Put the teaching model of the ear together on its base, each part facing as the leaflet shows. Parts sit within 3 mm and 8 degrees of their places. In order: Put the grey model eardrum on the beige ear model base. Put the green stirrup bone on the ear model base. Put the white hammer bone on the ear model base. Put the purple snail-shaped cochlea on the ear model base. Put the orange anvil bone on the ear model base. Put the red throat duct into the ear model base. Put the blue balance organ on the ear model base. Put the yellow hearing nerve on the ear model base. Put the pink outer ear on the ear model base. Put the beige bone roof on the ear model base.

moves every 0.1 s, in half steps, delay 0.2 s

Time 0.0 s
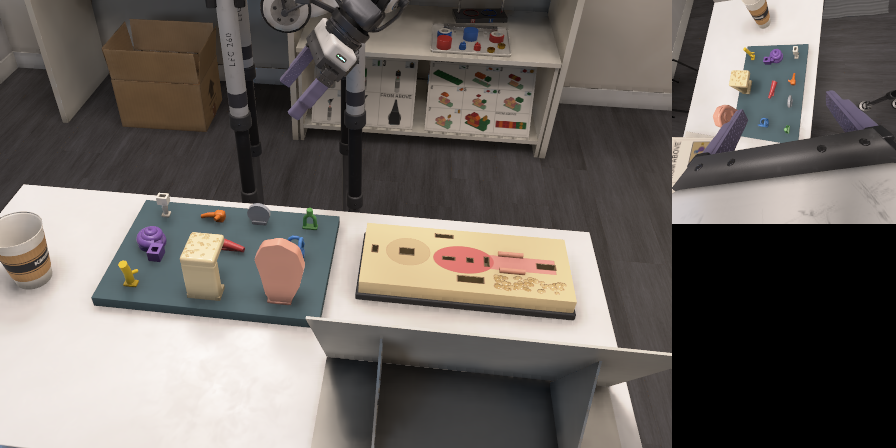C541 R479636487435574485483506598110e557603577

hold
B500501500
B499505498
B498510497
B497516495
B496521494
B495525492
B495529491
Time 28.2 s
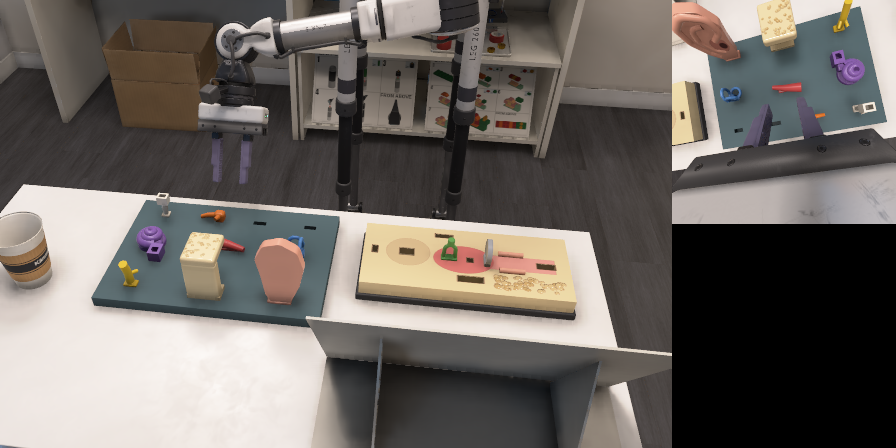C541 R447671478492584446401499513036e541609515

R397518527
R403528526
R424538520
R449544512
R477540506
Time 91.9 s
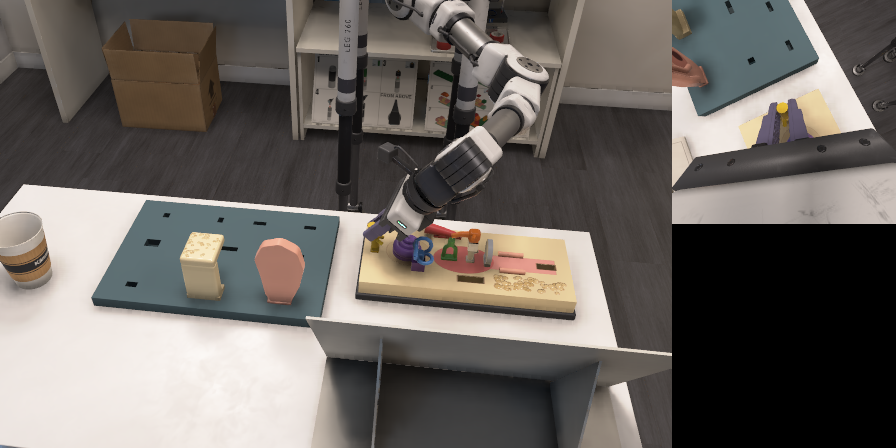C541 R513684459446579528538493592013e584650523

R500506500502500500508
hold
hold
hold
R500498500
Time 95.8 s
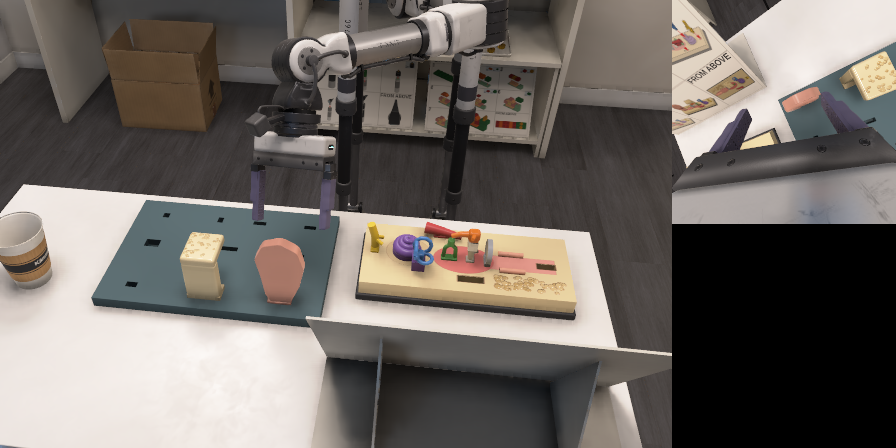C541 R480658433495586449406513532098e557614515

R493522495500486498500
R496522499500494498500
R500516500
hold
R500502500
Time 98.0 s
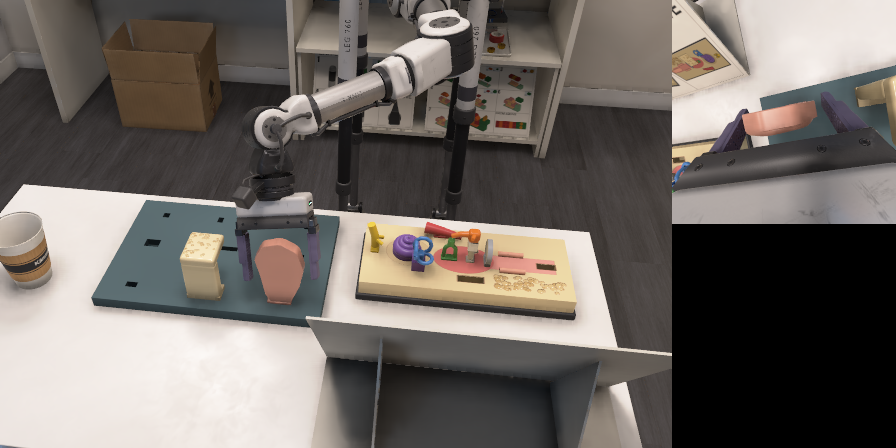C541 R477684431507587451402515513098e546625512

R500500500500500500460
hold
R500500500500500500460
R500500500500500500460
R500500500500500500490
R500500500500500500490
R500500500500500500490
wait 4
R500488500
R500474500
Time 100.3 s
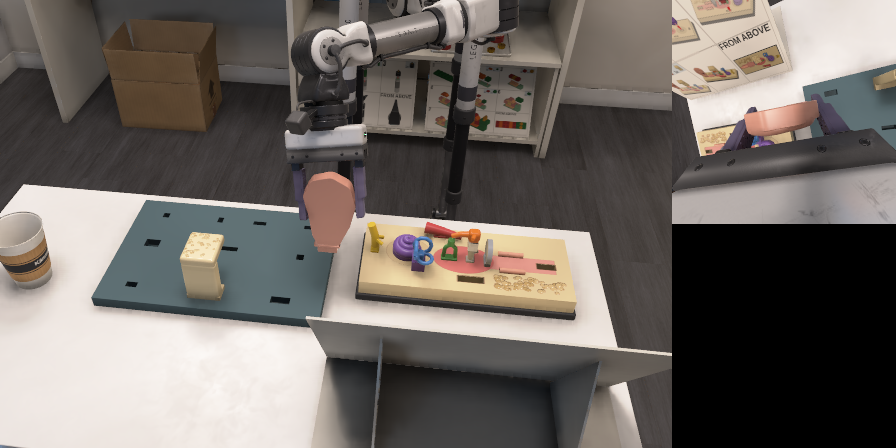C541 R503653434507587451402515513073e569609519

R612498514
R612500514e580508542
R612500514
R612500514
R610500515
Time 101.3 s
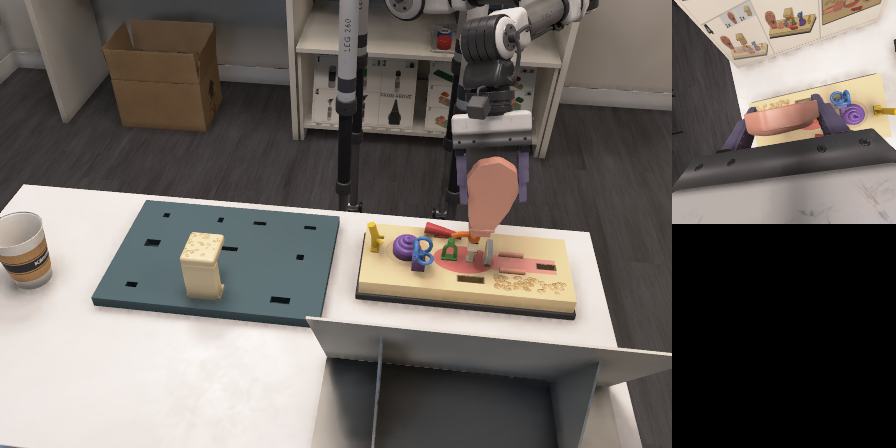C541 R560653440507587451402515513073e605612542

R599538512
R589554512
R562564510
R534562507
R512548502
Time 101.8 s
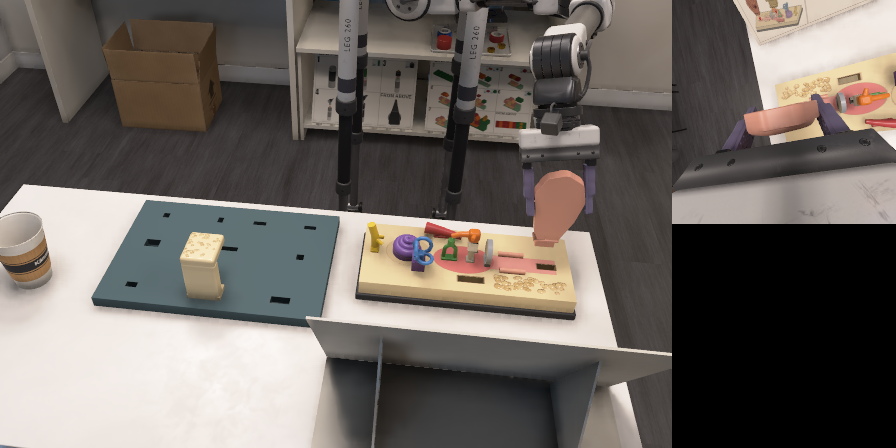C541 R587665443507587451402516513073e618620556

R504532501
R500516500
R500506500
R500502500
hold
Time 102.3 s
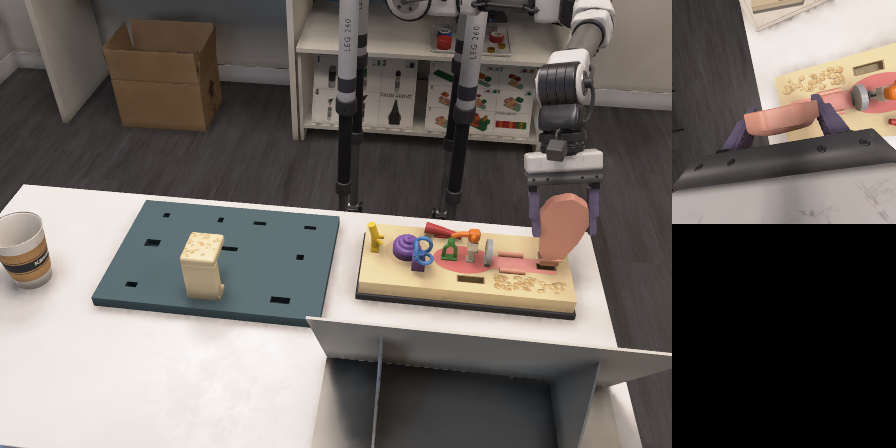C541 R589673444507587450402516513073e619624556

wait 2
R498500502
R498504502500500502500
R501510504
R500512502
R500510500
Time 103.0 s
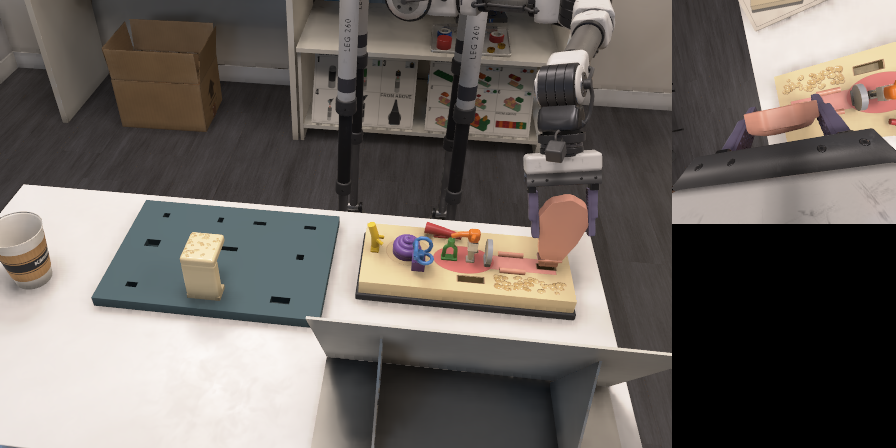C541 R589674444507587451402515513073e619625557

R500508500
R500510502
R500512500
R500510500
R500510500
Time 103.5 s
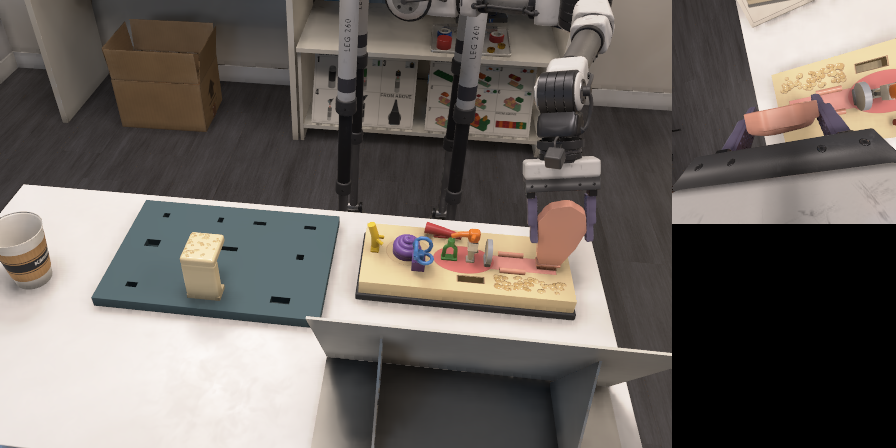C541 R589677444507587451402515513073e619627557

R498510500
hold
hold
R500500500
hold
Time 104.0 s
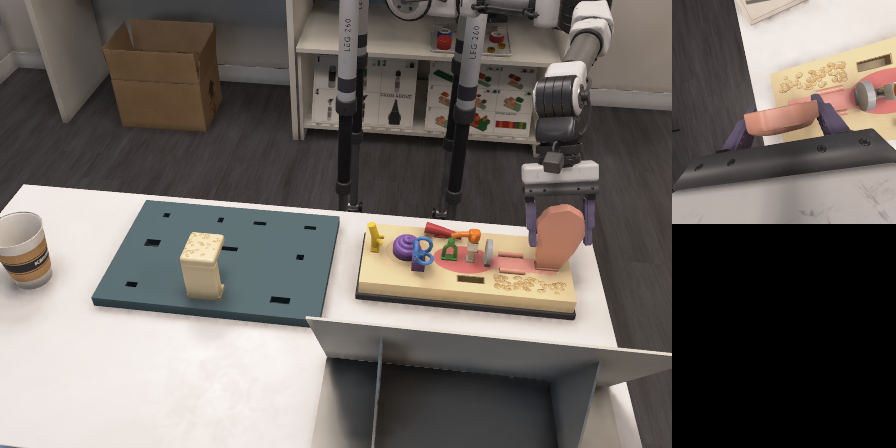C541 R589678444507587451402515513073e619627557

hold
hold
R500500500500500500515
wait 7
R500492500
R500480500
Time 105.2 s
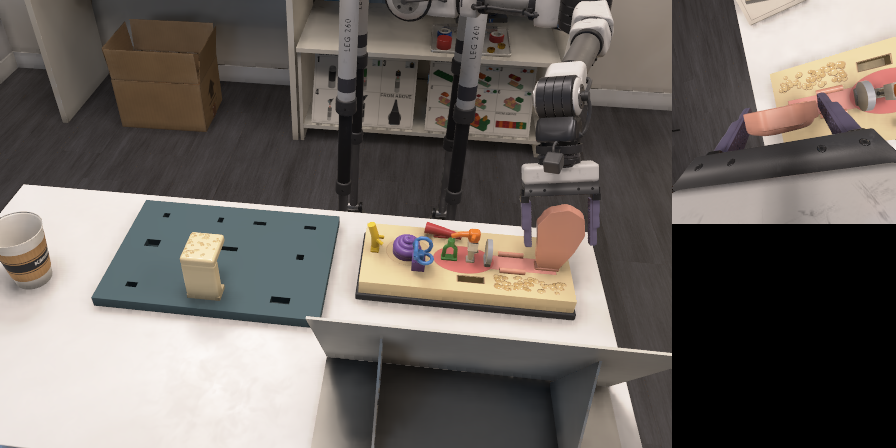C541 R589678444507587451402515513088e619627557

R500456500
R498434500
R486416498
R469414497
R436438494498500502500
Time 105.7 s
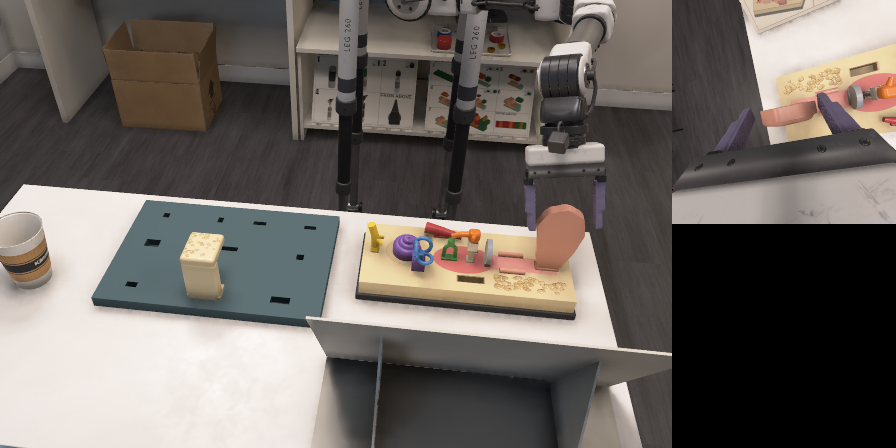C541 R588667444507587451402515513088e619623557

R408466493497500505484
R393484493497500505500
R390492494496500503500
R390496494496500503500
R389498492497500505500
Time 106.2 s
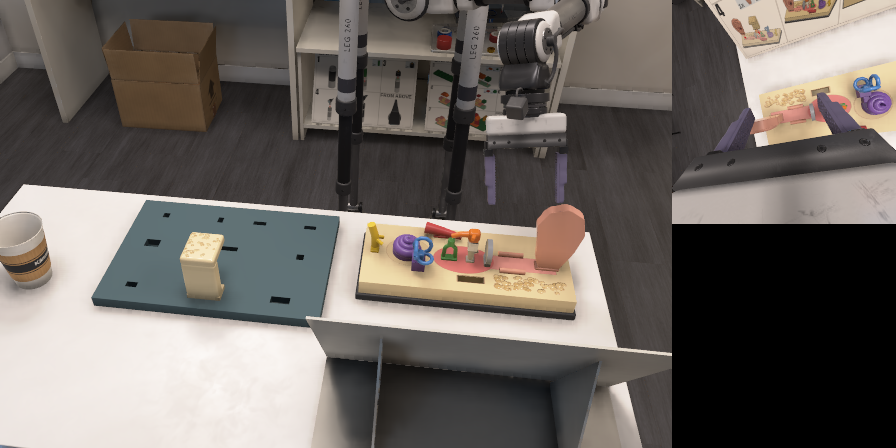C541 R564655443504586449402513513077e611614548

R391498491497500505500
R390500494497502505500
R390500494497502505500
R392500493497500505500
R391500491496500503500
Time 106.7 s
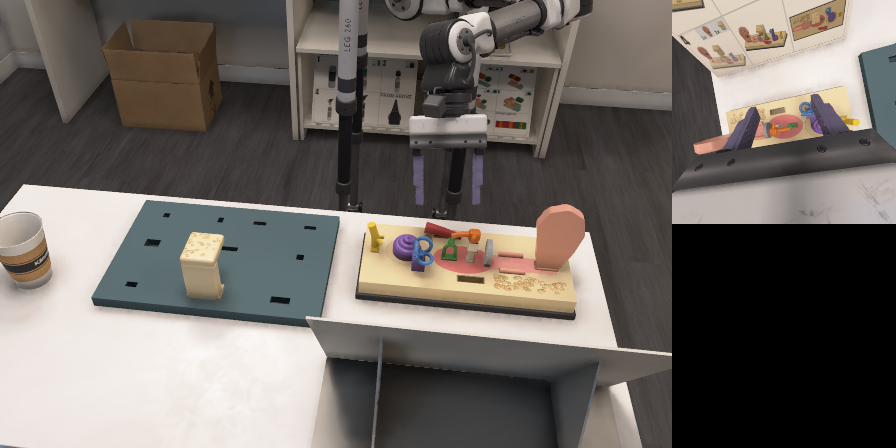C541 R537655441501584446401510513072e602612538

R391498491496502503500
R390498494497502505500
R390498494497500505500
R390500494495500505500
R392498493
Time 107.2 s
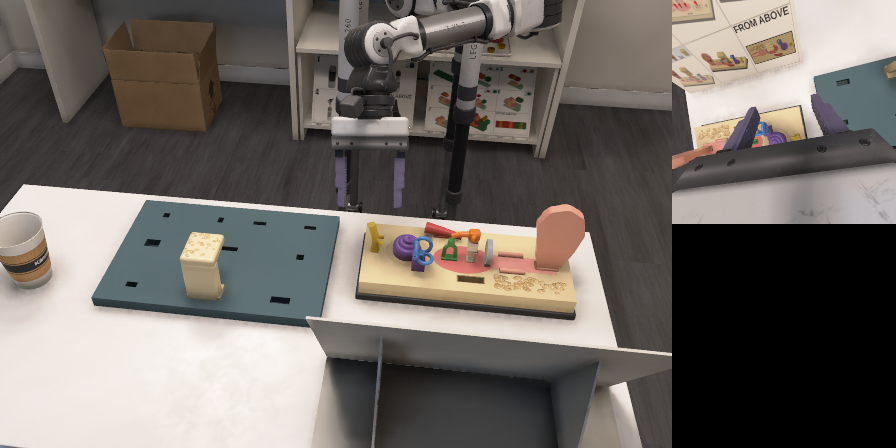C541 R508655440498583444401506513072e585611526

R392498493496500503500
R391500491497500505500
R390502494495502505500
R392504493
R392510493496500503500
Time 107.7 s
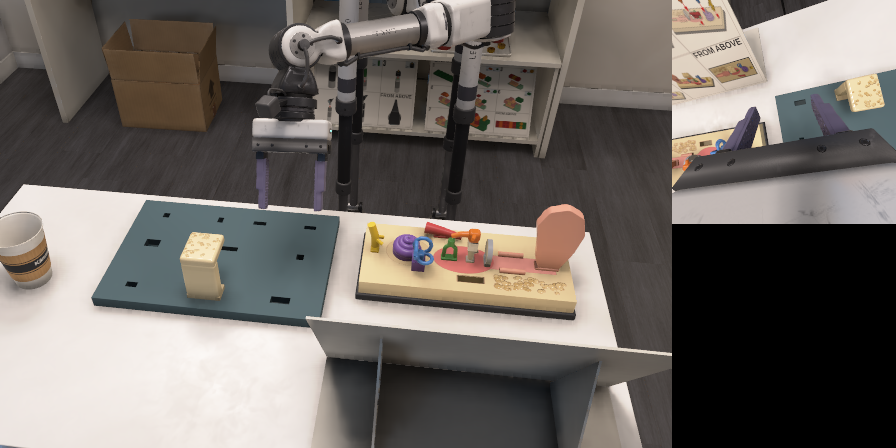C541 R478655438495581442401503513072e562612517

R393522493497500505500
R402538494495502505500
R414552494
R439558498496500503500
R467558499498500502500
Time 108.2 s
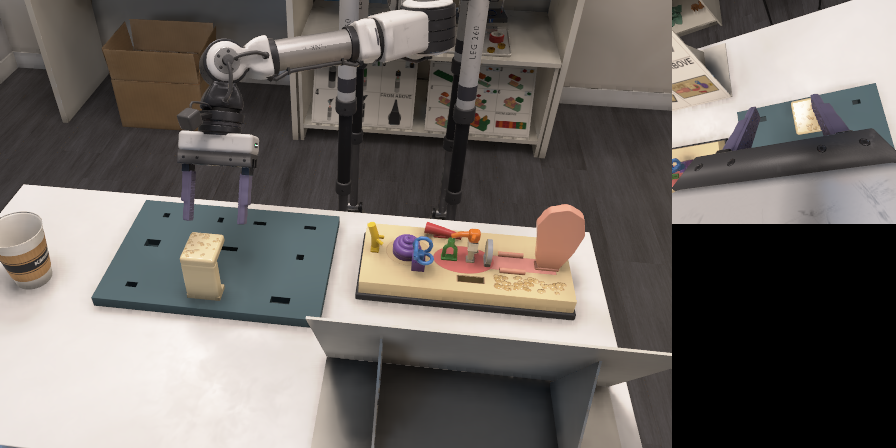C541 R448662436492579439401501514072e533618513

R489546498
R498532498
R500518500
R500508500
hold
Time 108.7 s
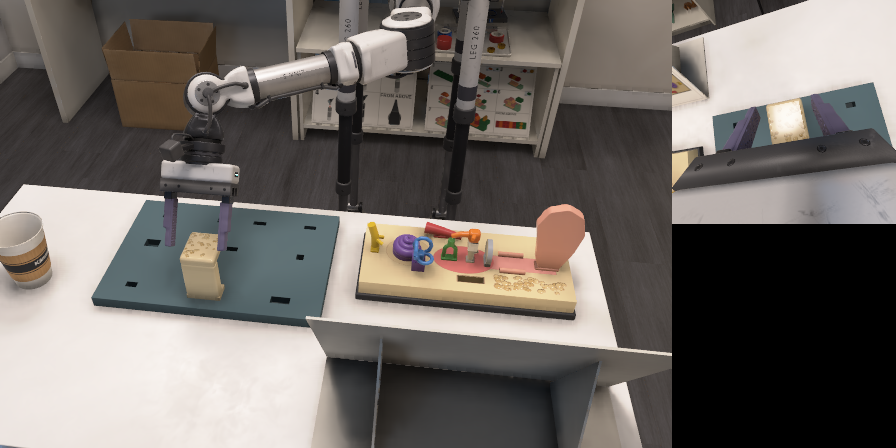C541 R444673436492579439401500513072e529623513

hold
hold
R502508498
R503518495502500502500
R503528495
R502530498
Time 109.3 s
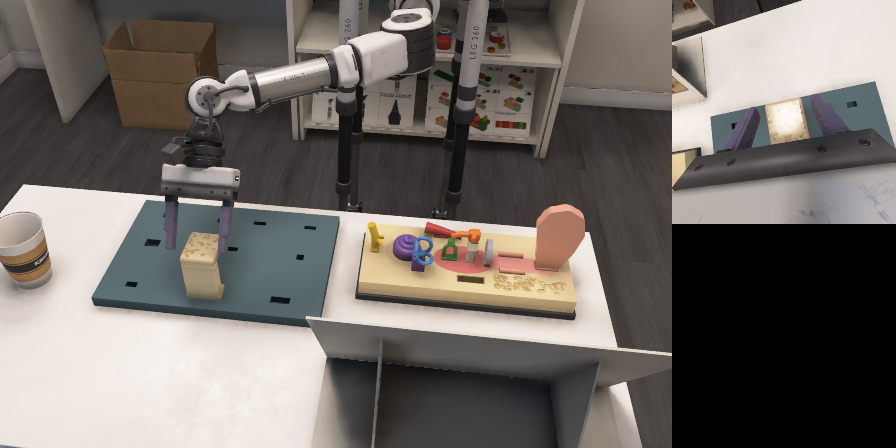C541 R444675436491579439401500513072e530625512

R500524500
R498514500
R500506500
hold
R500500500500500500460
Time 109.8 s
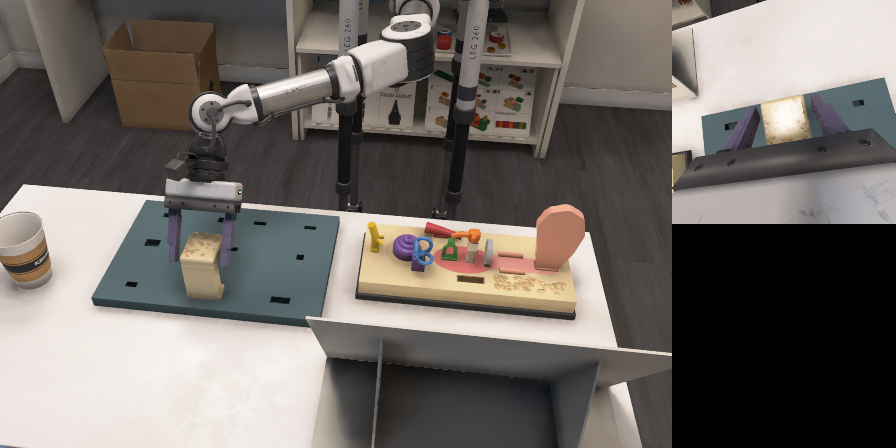C541 R444680435491579439401499513072e530628512

R500500502500500500460
R500500502500500500460
hold
hold
R500500498500500500460
R500500498500500500490
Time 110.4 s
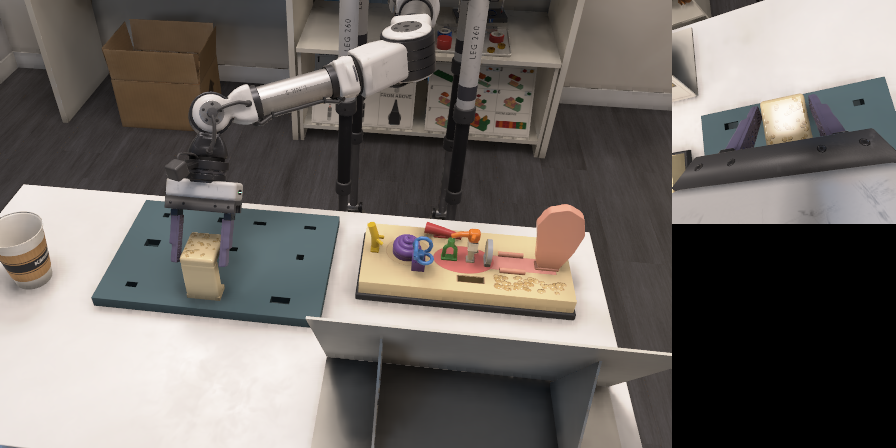C541 R444680436491579439401499513056e530628512

R500500500500500500490
R500500500500500500490
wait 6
R500490500
R500476500
R502452500
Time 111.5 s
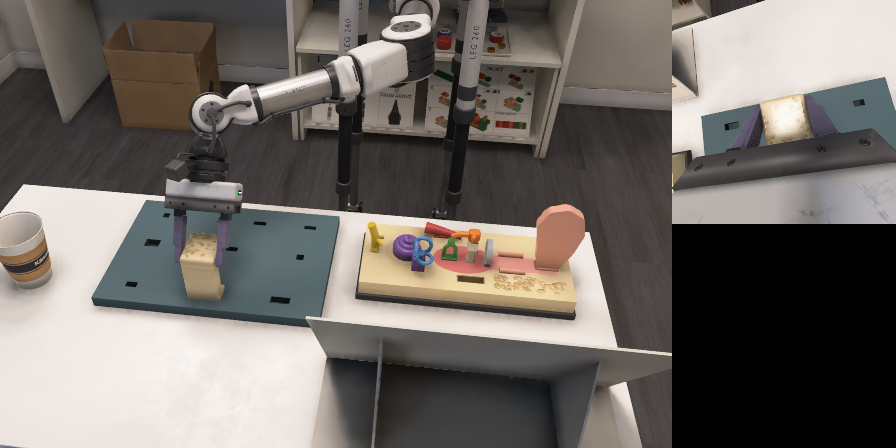C541 R444680435491579440401499513056e530627512

R508430501
R527416502
R547412502
R571424503
R588444504
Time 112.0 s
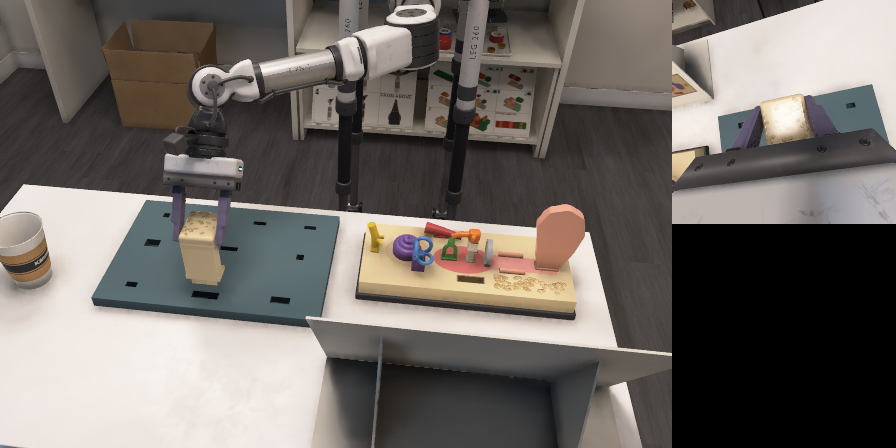C541 R448664436491579439401499514056e535618513

R598464504
R604476505
R608488505
R608496505
R608500505
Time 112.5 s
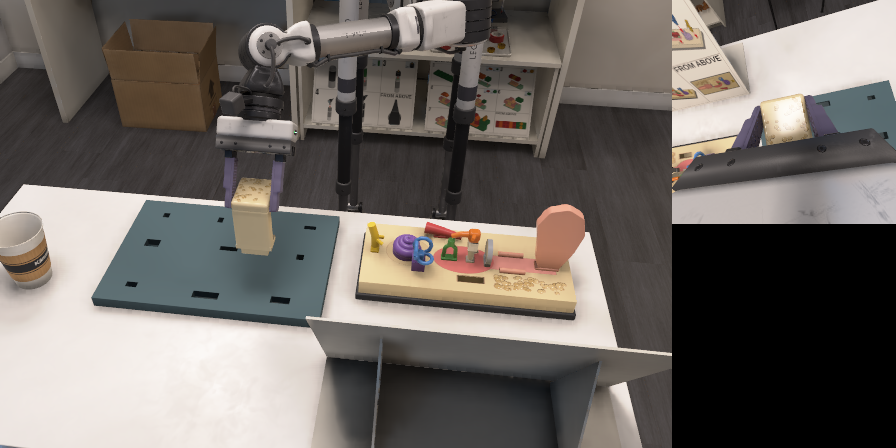C541 R473652437491579439401499514056e560612516

R608500505
R608500505
R608500505
R608500505
R608500505
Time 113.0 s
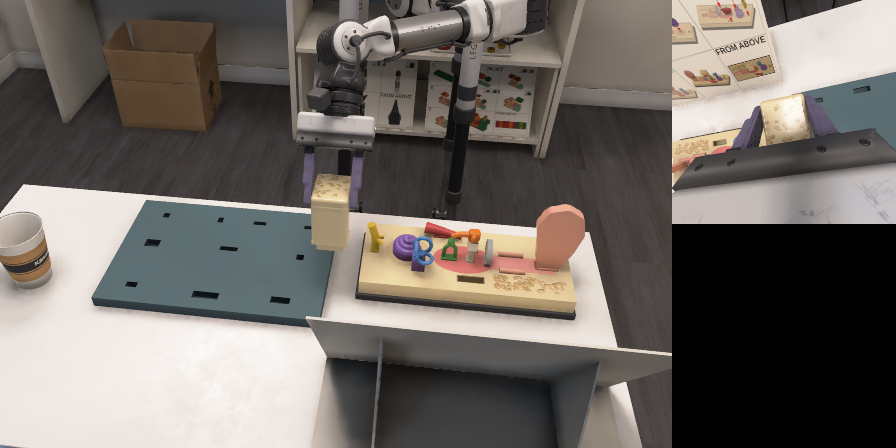C541 R502652438491579439401499514056e584613525

R608502507498500498500
R606504505
R606510505
R604518505
R598532506
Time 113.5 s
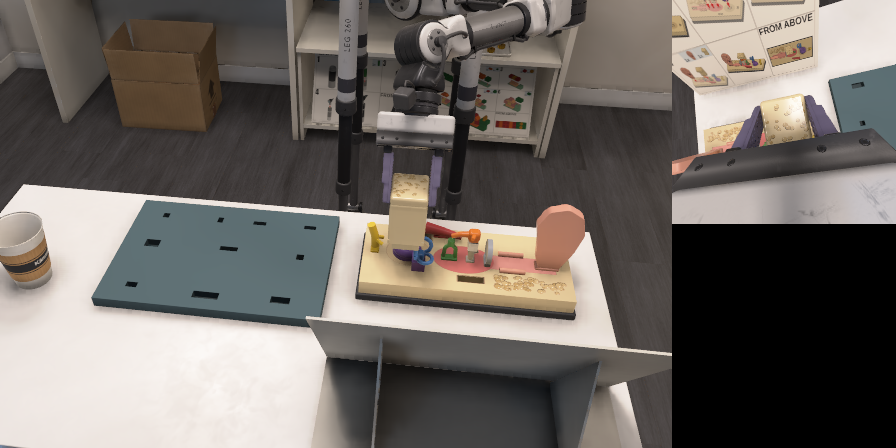C541 R531653439491578438401500514056e603616538

R588544504
R561554502
R535554502
R514542502
R504526501
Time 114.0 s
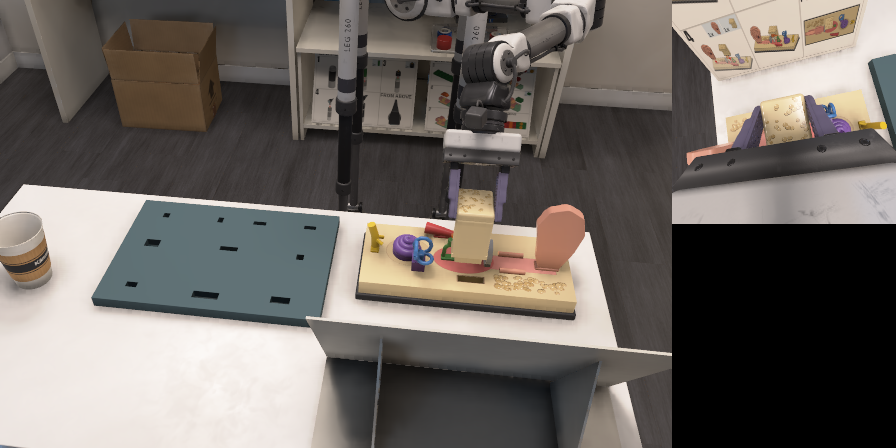C541 R553664439491578438401500514056e613624548

R500514502
R500506500
hold
hold
hold
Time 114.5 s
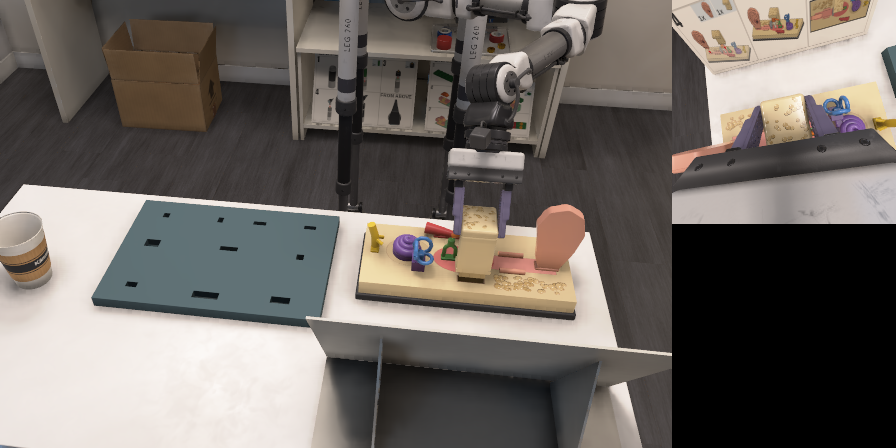C541 R554669440492578438401500514056e614626548

R500502500
R500506500502500502500
R500510500
R500510500
R500510500
R500512500
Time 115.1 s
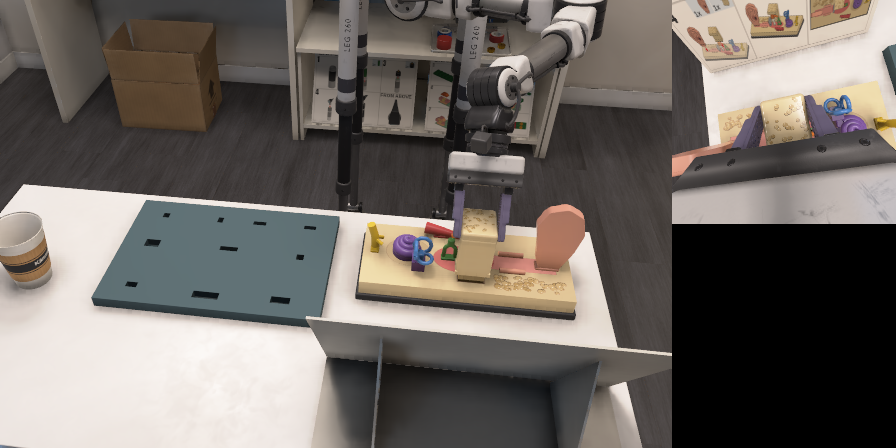C541 R554671439491579439401499514056e613627548

R500512500
R500512500
R500510500
R500510500
R500506500
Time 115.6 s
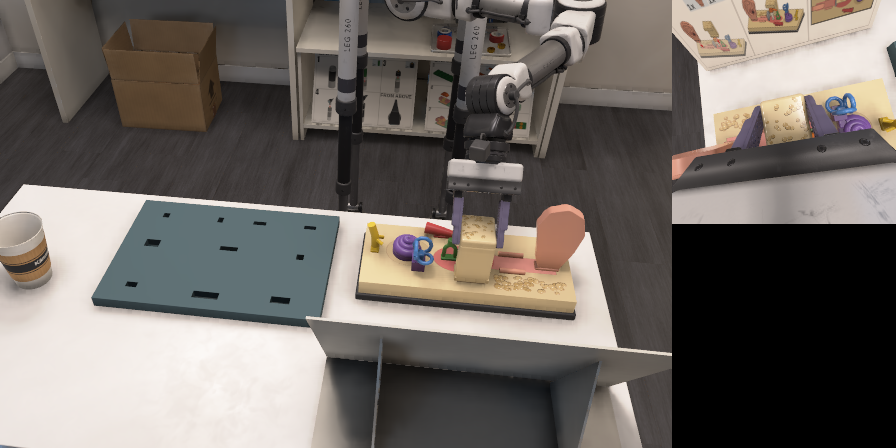C541 R554675439491579439401499513056e614629547

hold
hold
R500500500
hold
hold
hold
R500500500500500500516
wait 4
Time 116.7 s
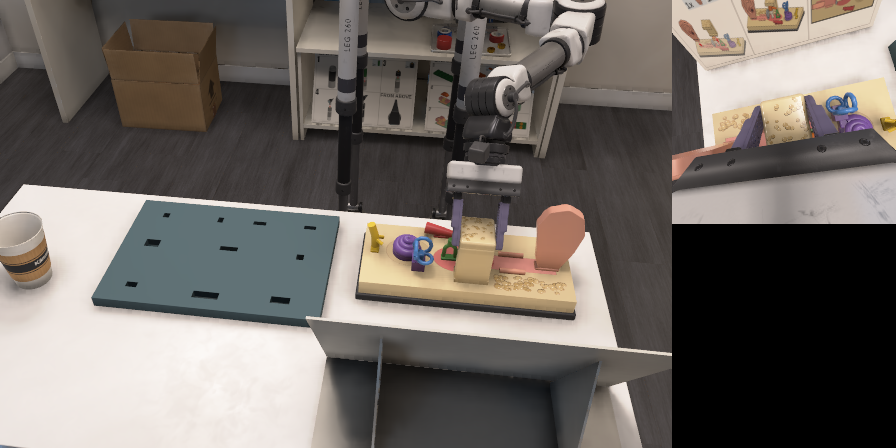C541 R554675439491579439401499514062e614629547

hold
R500498500
R500490500
R500474500
R502448502
R502426510
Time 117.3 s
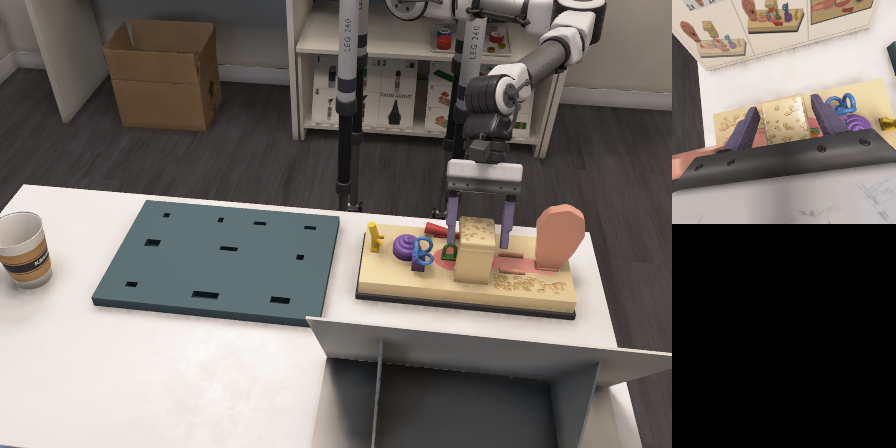C541 R554673439491579439401499514072e613628548

R504412526
R506420548
R510446571
R511474583
R511492579
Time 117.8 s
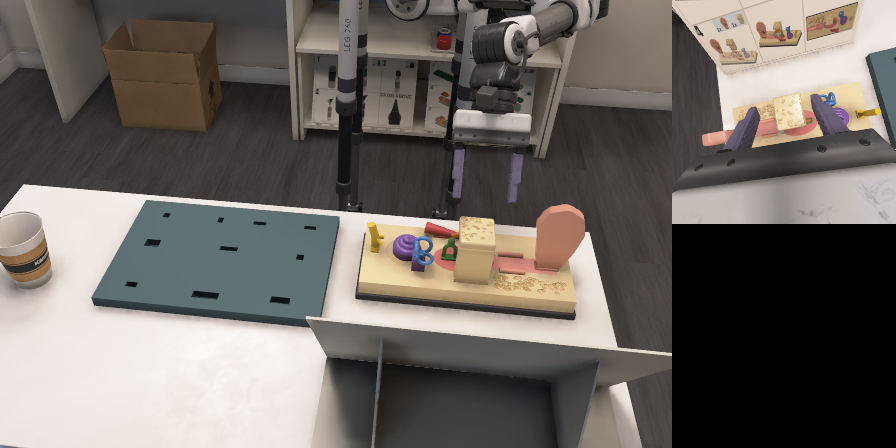C541 R555653449491578439401499514072e617618555

R508500562
R504502540
R502502522
R502502510
hold
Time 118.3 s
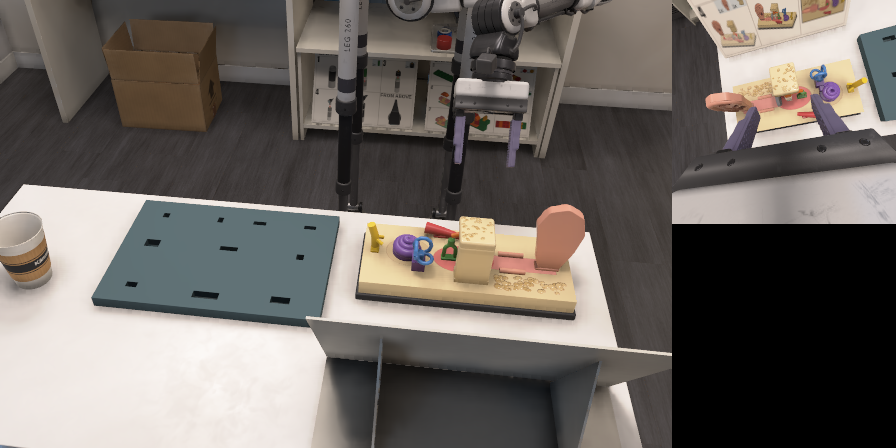C541 R557652463491578439401499514072e622617566

hold
hold
hold
hold
hold
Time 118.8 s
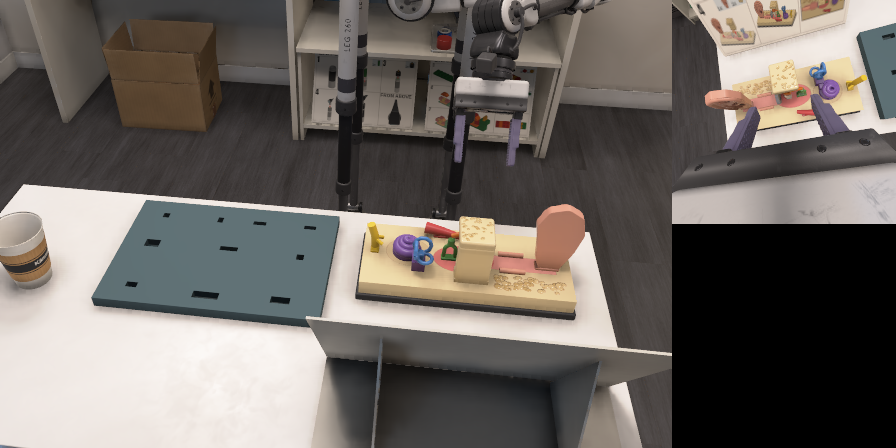C541 R557652464491579439401499514072e623617567

hold
hold
hold
hold
hold
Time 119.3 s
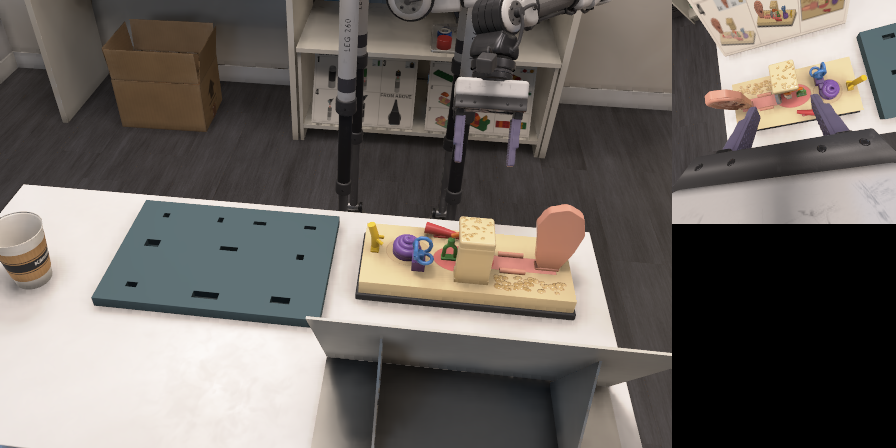C541 R557652464491579439401499514072e623617567

done
